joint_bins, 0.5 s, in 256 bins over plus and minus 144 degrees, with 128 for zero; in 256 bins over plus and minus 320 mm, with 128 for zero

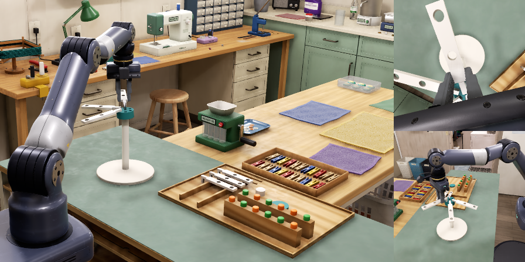R joints -29 56 28 -1 95 -24, 612 297 260, 1 -1 -100, 79 -61 2, 22. Torso joints 581. Base. Camera -689 -1161 869, 71 61 -35, 66 -75 4

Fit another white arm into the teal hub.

128 128 130 128 126 128 0 128 128 128 128
